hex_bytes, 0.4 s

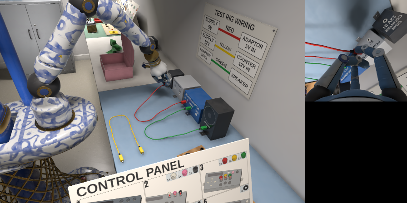R 87 562 925, 39 90 21, 81 -44 39, 15, tips 0 24 114, 11 -1 141, -12 1 142. Base. Camera 669, 2 60 80, 100 -4 0

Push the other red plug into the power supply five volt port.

7F38E1A7F7D3768922DDF800800800800800800800800800800800800
